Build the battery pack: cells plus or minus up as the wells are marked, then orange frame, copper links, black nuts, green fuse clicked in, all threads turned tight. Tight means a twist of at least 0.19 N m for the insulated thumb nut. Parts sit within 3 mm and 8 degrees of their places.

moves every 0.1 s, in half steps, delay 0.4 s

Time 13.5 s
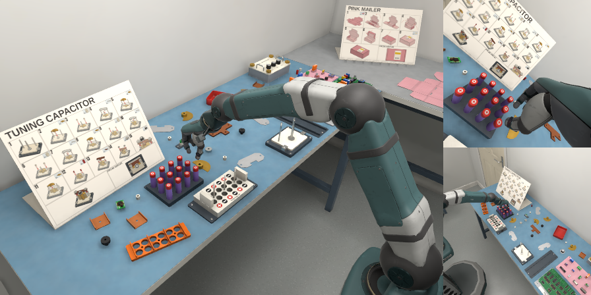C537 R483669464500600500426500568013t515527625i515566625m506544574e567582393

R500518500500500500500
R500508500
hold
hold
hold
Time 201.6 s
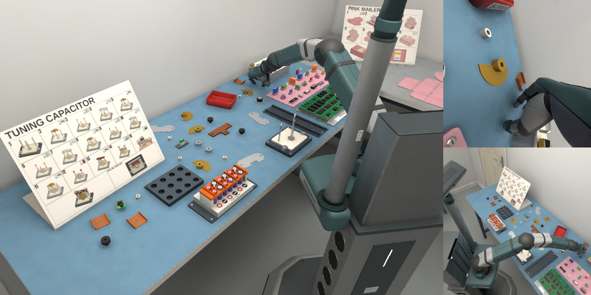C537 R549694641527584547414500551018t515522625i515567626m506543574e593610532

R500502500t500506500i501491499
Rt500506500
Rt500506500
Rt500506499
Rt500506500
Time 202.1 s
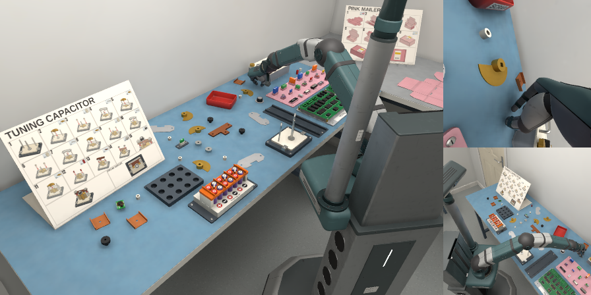C537 R549694641527584547414500551005t515530625i516556626m506543574e593610532

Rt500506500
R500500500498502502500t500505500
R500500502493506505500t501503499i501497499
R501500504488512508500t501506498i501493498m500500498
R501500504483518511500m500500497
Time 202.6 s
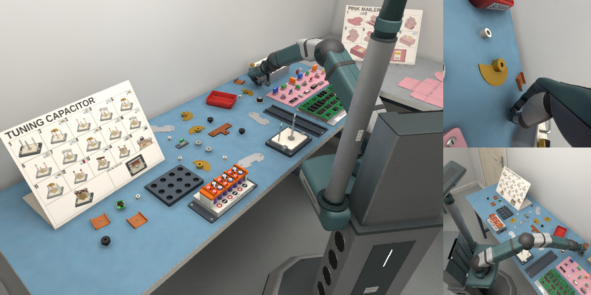C537 R549694641527584547414500551000t515538625i517551626m506543574e593610532

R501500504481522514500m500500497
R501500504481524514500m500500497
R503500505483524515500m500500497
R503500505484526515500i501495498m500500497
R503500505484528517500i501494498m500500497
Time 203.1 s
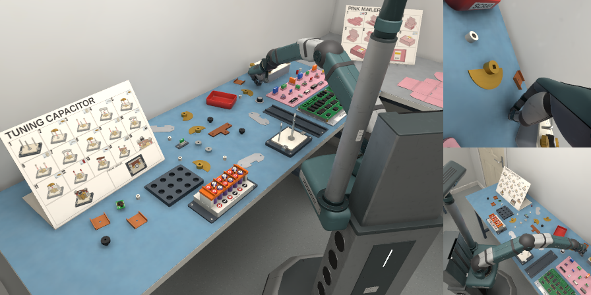C537 R549694641526590535420500560000t515540625i517551625m506544572e593612533

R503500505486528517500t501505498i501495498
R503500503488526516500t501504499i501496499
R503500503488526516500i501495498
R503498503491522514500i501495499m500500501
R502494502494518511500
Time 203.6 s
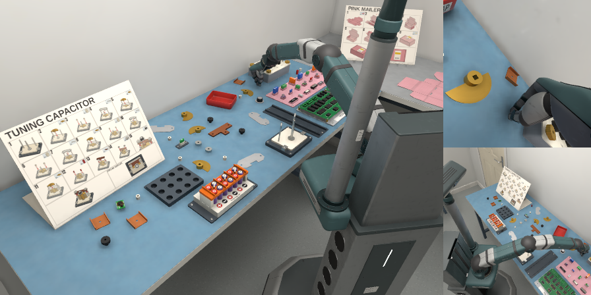C537 R549694641517597514437500578000t514540625i517551625m506544567e593616535

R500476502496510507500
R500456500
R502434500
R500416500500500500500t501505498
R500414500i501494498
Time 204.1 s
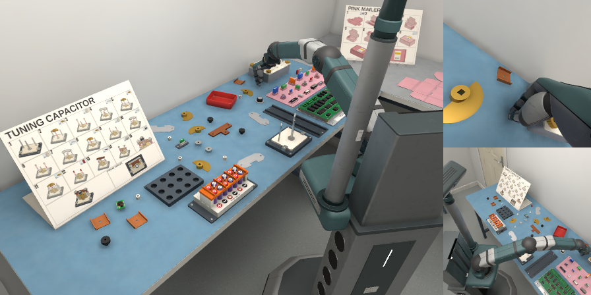C537 R549693642507600503454500589000t515540625i517551625m506544568e594618537

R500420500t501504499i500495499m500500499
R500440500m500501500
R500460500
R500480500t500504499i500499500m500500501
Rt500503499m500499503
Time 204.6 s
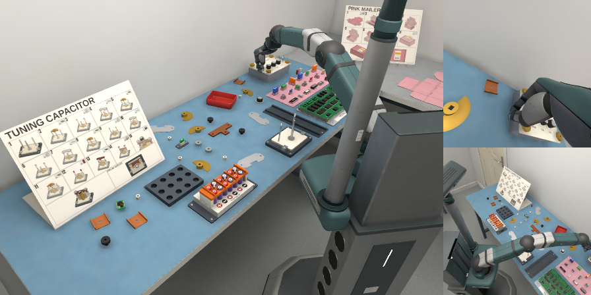C537 R549673642506600503455500589000t515540624i517551625m506544568e595612534

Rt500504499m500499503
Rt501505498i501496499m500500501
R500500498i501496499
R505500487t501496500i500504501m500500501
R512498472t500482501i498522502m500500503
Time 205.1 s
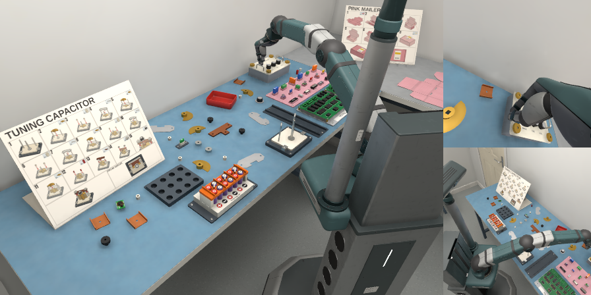C537 R549666642506600503455500589000t514539625i517551626m506543569e595611534

R523498450t500473500i498528500m500500504
R532500429t500477500i499526500m500500503
R537500414t500486499i499518498
R539498406i499507498
R538500410t500499500i500501499
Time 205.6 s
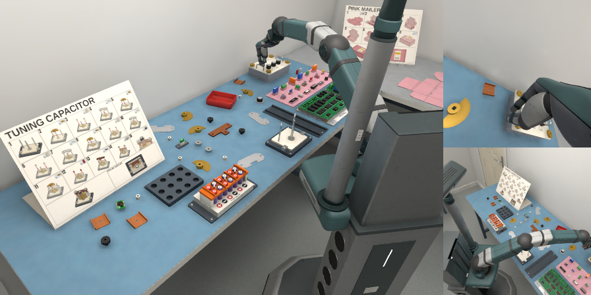C537 R551666637506600503455500589007t515530625i516561628m506543572e596606531

R534502419
R525502440
R516500463
R508500483
R503502495
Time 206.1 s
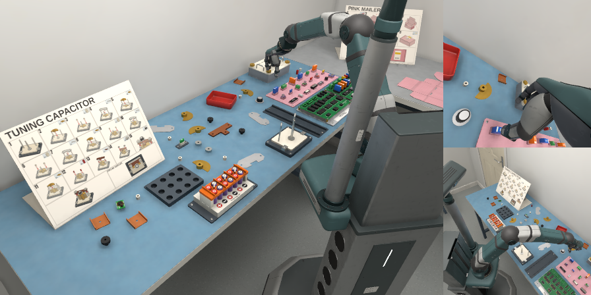C537 R560666614506600504455499589035t515512624i515582626m506543574e603584513

hold
hold
B500500501
B501500508
B503500521
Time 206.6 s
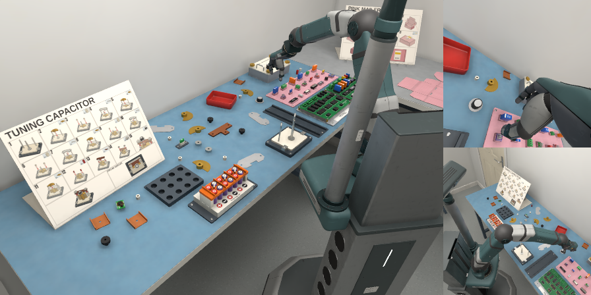C537 R563666607506600503455500589035t515513625i515581626m506543574e606579505

R498500500 B506500536
B509500549
R498500500 B511501557
B512501563
B512501566
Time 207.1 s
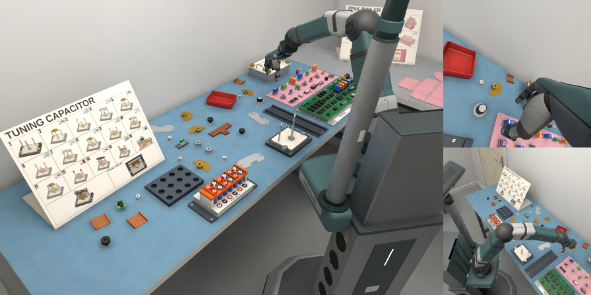C537 R556666605506600503451500587035t515513625i515581626m506543574e604579506

R500500500 B512501567
B511501564
B510501557
B508500548
B505500536
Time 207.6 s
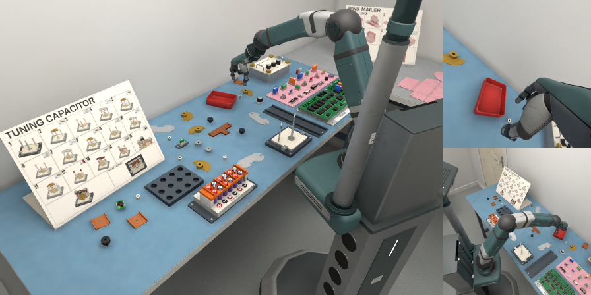C537 R518666590505600505431500573035t515513625i515581626m506543574e590579505

B503500522
R502498500
R502500502
hold
hold
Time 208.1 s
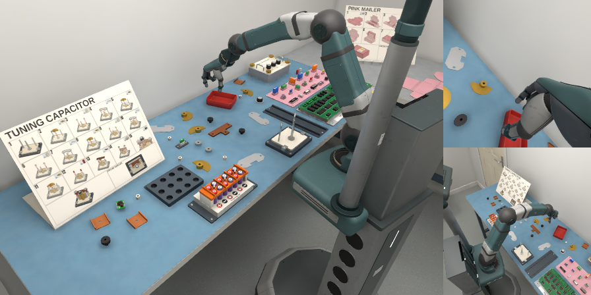C537 R494666573504600506420500559035t515513625i515581626m506543574e578579502

R500500500
hold
hold
hold
hold
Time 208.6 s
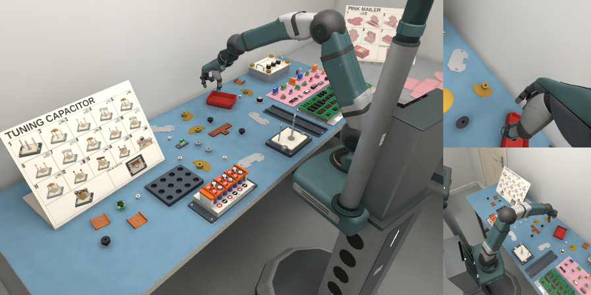C537 R493666573504600506419500559035t515513625i515581626m506543574e578579502

R506500511502500498500
R511500527
R519502547507498495500
R527502567509496494500
R533502583512496492500
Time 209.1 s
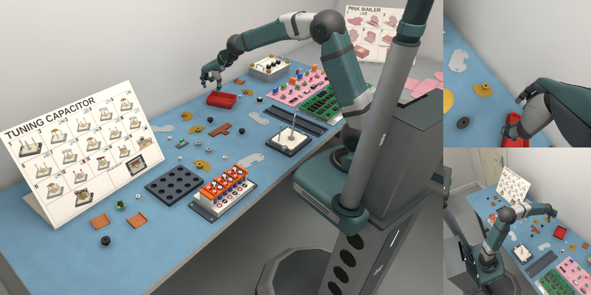C537 R493666573504600506419500559035t515513625i515581626m506543574e577579502

R540500592514496491500
R541502597514496491500
R541502597514496491500
R543502597514496491500
R543502597514496491500
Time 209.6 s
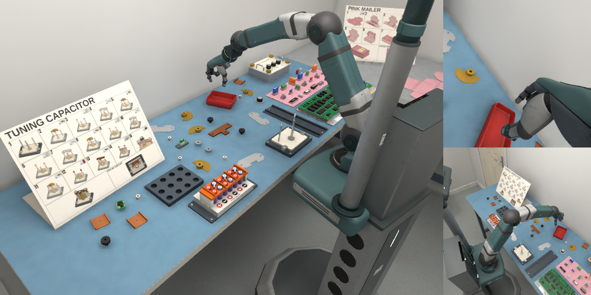C537 R500666589509599514417500556035t515513625i515581626m506543574e577582508

R541502597516496491500
R541502595516496491500
R541502595516496491500
R541502595516496493500
R540508590514498493500
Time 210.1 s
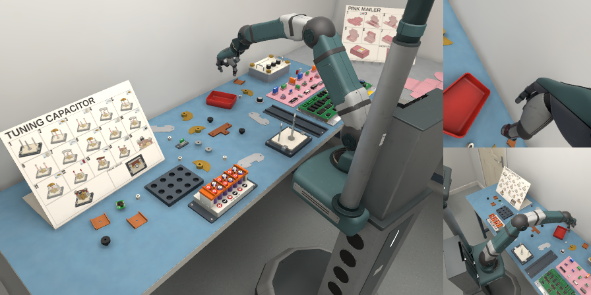C537 R511667616517595526415501553035t515513625i515581626m506543574e577589519

R535514583514498493500
R529530566511498494500
R521544545
R511556525504500499500
R504558509
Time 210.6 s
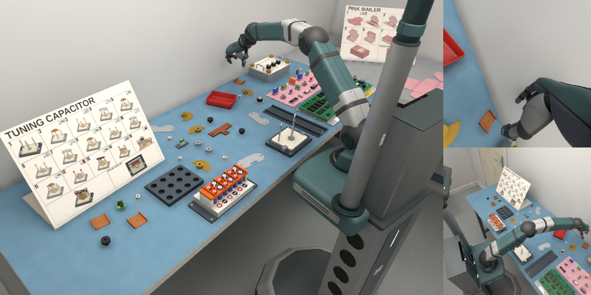C537 R522668641523589539413501550035t515513625i515581626m506543574e578601532

R502546500
R502530500
R500514500
hold
R500500498
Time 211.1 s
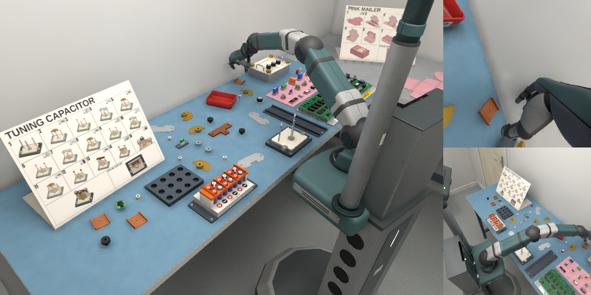C537 R525681650525587543413500550035t515513625i515581626m506543574e578611539

hold
R500502500
R500510498
R499522494502498498500
R499538494
R501546496
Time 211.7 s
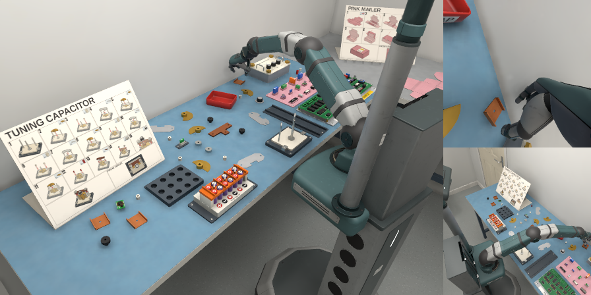C537 R526684650525587543413500550035t515513625i515581626m506543574e577612540

R500538500
R500522500
R500508498
hold
hold
